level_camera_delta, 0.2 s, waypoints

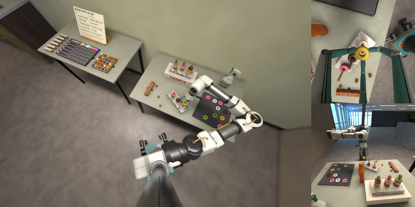R 268 892 353, 0 100 0, -75 0 -66, 39, tips 0 -28 199, 21 12 199, -22 13 199. Base. Camera 1039, 0 93 37, 100 0 0

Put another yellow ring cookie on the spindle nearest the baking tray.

R501547499500500500485t500508498i491494497m508493497 B500500500
